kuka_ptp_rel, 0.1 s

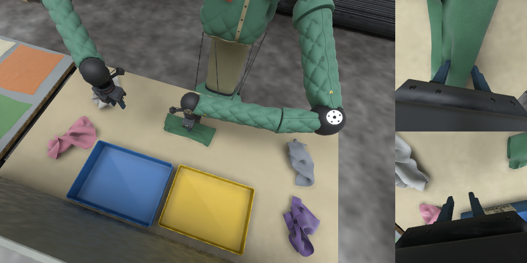R joints 89 65 -98 115 86 -82 51, 687 -359 149, -1 0 -100, 1 100 0, 36. L joints 71 27 -93 112 70 -85 -5, 616 -42 17, -1 0 -100, -100 2 1, 50. Torso joints 719. Base. Camera 988 84 847, -39 -9 -92, -31 95 4

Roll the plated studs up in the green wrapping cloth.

L: PTP_REL {A1 0.14, A2 0.04, A3 0.14, A4 0.10, A5 0.18, A6 -0.15, A7 0.01}
L: GRIP(40.9)
